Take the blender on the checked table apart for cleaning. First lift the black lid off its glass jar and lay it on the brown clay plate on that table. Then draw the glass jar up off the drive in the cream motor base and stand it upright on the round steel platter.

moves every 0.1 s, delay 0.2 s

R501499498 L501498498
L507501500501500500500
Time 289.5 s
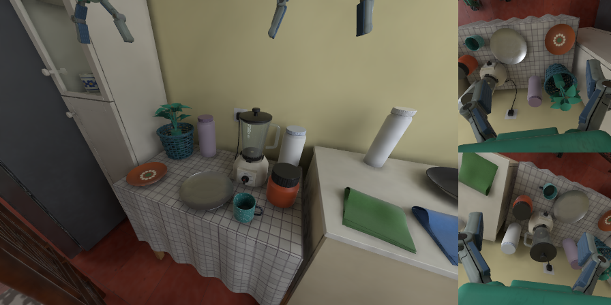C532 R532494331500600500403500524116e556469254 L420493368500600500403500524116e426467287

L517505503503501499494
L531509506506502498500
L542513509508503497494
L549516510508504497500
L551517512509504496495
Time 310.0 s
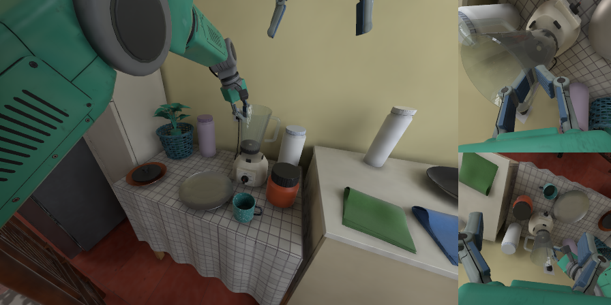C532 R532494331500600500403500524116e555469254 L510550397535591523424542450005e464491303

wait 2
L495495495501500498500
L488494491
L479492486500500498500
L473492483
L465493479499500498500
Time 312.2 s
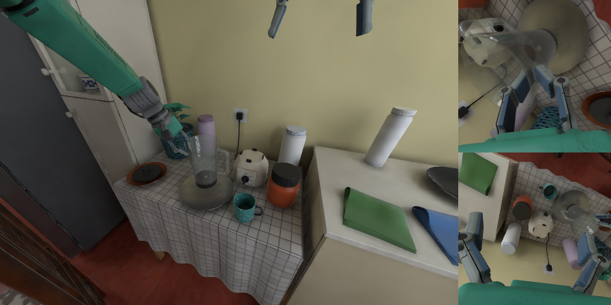C532 R532494331500600500403500524116e556469254 L459573368540590518426543448005e428470292

L501503498500500499500e499506508
Le496505505
L500496498
hold
hold
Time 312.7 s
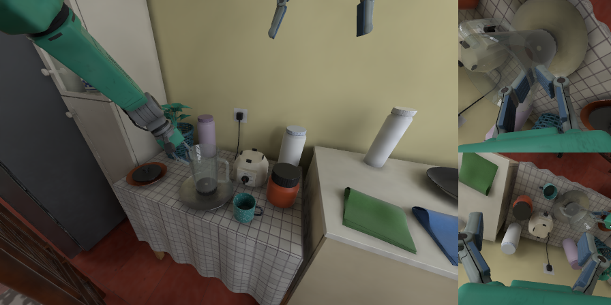C532 R532494331500600500403500524116e556468254 L459581367540590516426542447005e429473296

L501499499
L501501499
L501502498
L501502498
L501502498
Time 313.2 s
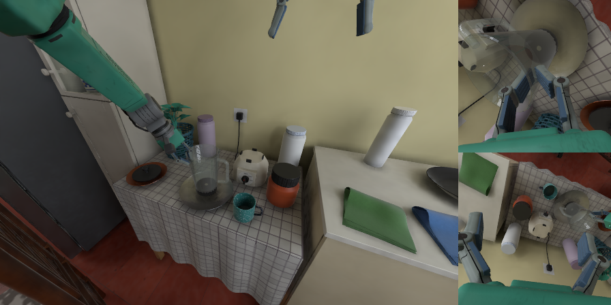C532 R532494331500600500403500524116e556469254 L459582367540590517426542447005e428474297

L500502498
L500501498
L501501498
L501501498
L500502498
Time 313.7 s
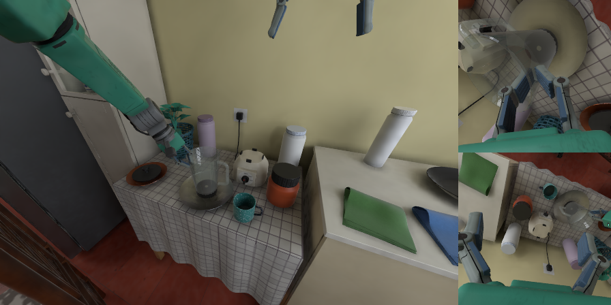C532 R532494331500600500403500524116e556469254 L459585367540590517426543447005e427475298

L500497499500500499500
hold
hold
hold
hold
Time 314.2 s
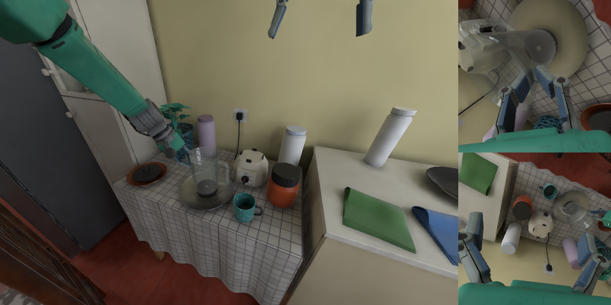C532 R532494331500600500403500524116e556469254 L459585367540590517427543448005e427475299

hold
L501498498500500500540
L501498498500500500540
L501498499500500500540
L500498499500500499540
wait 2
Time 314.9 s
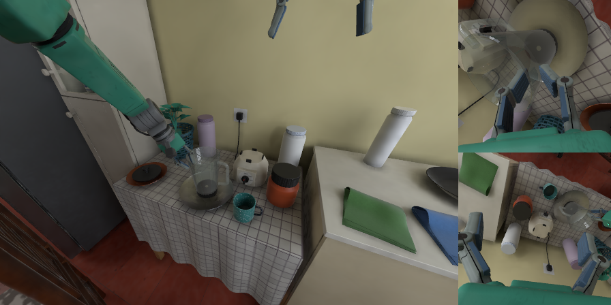C532 R532494331500600500403500524116e556469254 L459585368540590518426543448029e427475299

L500495498
L499487497
L496477495
L494466494
L491460493500500500517
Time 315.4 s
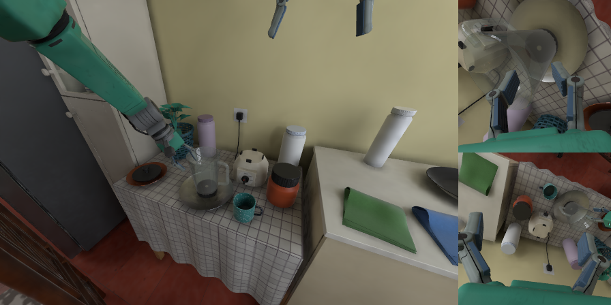C532 R532494331500600500403500524116e556469254 L458583367540590517427543447048e426474297

L488457491
L487458490499500501528
L488462491
L490470493500500500531
L494480495
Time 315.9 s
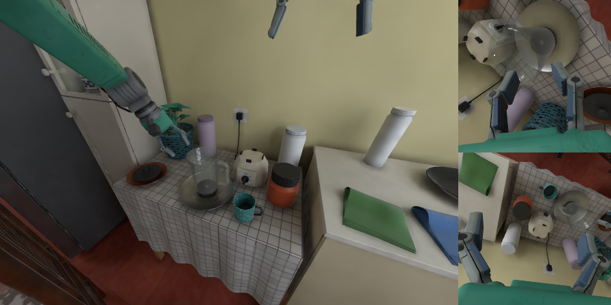C532 R532494331500600500403500524116e556469254 L454566364540590518427543447048e426465284

L496488496
L499494498
hold
hold
hold
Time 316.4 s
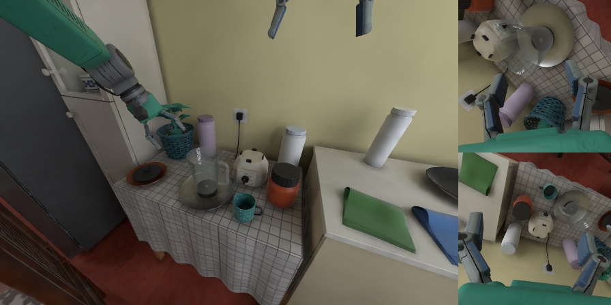C532 R532494331500600500403500524116e556469255 L450555362540590517427543447080e426462278

hold
hold
L502498499
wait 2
L501498498
hold
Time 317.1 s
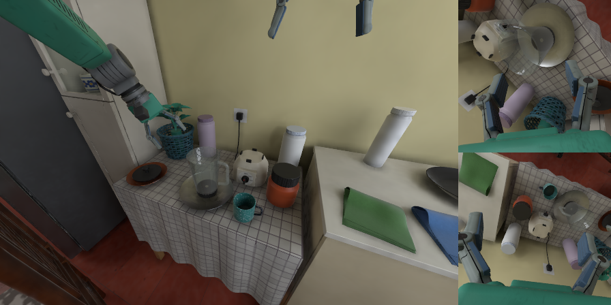C532 R532494331500600500403500524116e556469255 L450555362540590517427543447080e426462279

hold
hold
hold
hold
hold
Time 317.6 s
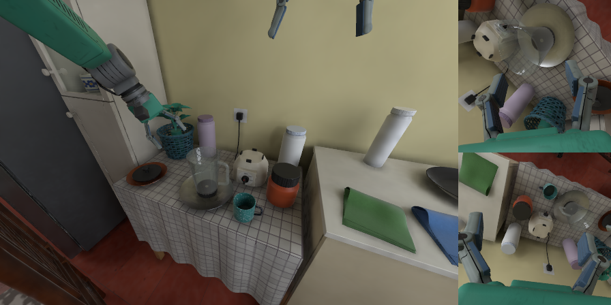C532 R532494331500600500403500524116e556469255 L450555362540590517427543447080e426462278

hold
hold
hold
hold
hold
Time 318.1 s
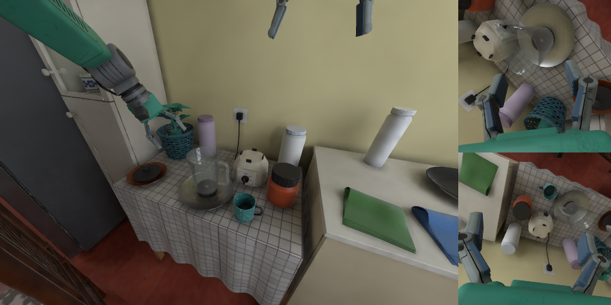C532 R532494331500600500403500524116e556469255 L450555362540590517427543447080e426462278

done
